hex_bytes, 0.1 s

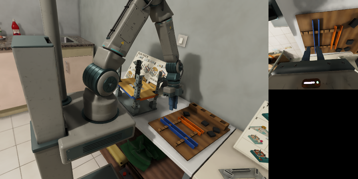R 268 446 679, 16 96 -24, 82 1 57, 20. Base. Camera 604, 5 47 88, 99 -11 0

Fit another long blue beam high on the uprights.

7838149058007CB7F0D0B800800800
